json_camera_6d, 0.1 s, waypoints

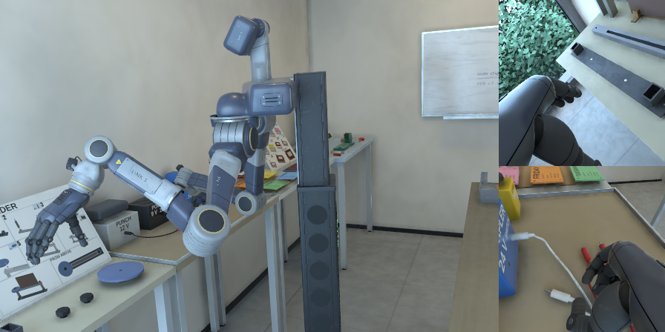R -210 175 2078, -22 75 62, 85 -17 50, 10, tips 17 29 107, 17 65 108, 7 43 74, -10 41 66, -21 39 59. L -428 186 1076, 0 98 22, 70 -16 69, 96, tips 15 12 123, 21 -106 124, 4 -106 125, -13 -107 122, -28 -104 102. Base. Camera 610, -7 -98 -20
{"right": {"position": [-0.210, 0.175, 2.078], "rotation": [-0.480, -0.642, 0.598, 0.849, -0.166, 0.502], "gripper": 0.010, "thumb": [0.017, 0.029, 0.107], "index": [0.017, 0.065, 0.108], "middle": [0.007, 0.043, 0.074], "ring": [-0.010, 0.041, 0.066], "little": [-0.021, 0.039, 0.059]}, "left": {"position": [-0.428, 0.186, 1.076], "rotation": [-0.710, -0.149, 0.689, 0.705, -0.155, 0.692], "gripper": 0.096, "thumb": [0.015, 0.012, 0.123], "index": [0.021, -0.106, 0.124], "middle": [0.004, -0.106, 0.125], "ring": [-0.013, -0.107, 0.122], "little": [-0.028, -0.104, 0.102]}, "base": [0.000, 0.000, 0.000]}

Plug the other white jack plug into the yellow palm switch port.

{"right": {"position": [-0.209, 0.184, 2.085], "rotation": [-0.480, -0.642, 0.598, 0.849, -0.166, 0.502], "gripper": 0.010, "thumb": [0.017, 0.029, 0.107], "index": [0.017, 0.065, 0.108], "middle": [0.007, 0.044, 0.074], "ring": [-0.010, 0.041, 0.065], "little": [-0.021, 0.039, 0.059]}, "left": {"position": [-0.428, 0.187, 1.075], "rotation": [-0.710, -0.150, 0.689, 0.705, -0.154, 0.693], "gripper": 0.096, "thumb": [0.015, 0.012, 0.123], "index": [0.021, -0.106, 0.124], "middle": [0.004, -0.106, 0.125], "ring": [-0.013, -0.107, 0.122], "little": [-0.028, -0.104, 0.102]}, "base": [0.000, 0.000, 0.001]}
